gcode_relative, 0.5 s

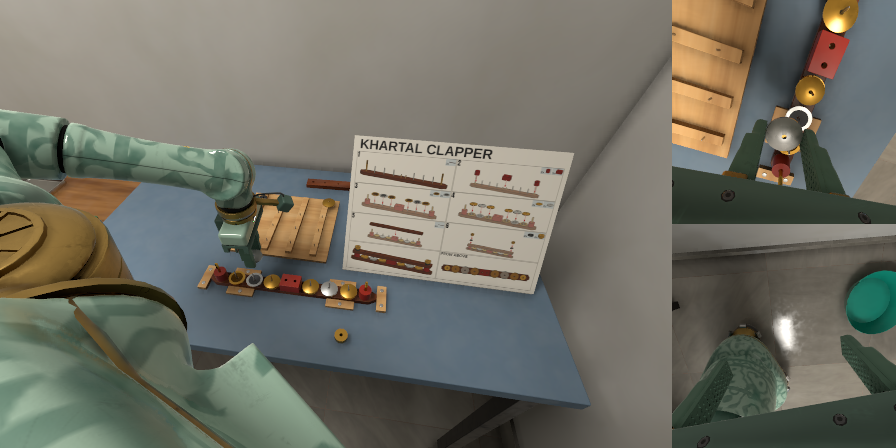R 47 -493 764, -1 0 -100, -72 -69 1, 110. L 287 454 904, 1 1 -100, -77 -64 -1, 35. Base. Head 43 46. Camera 116 55 1401, 51 48 -72, 68 -73 0

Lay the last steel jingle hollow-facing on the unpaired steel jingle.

T2 G91 G1 X-16.6 Y-6.9 Z-22.8 A0.2 B-0.2 C-4.2 S0.1
